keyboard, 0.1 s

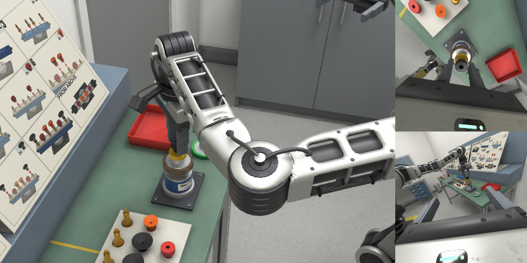R 340 546 1091, -70 7 -71, -70 6 71, 110. L -32 671 762, 1 100 0, -43 0 90, 35. Base. Camera 807, 1 65 76, 100 -1 0

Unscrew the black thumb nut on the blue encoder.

L> e10
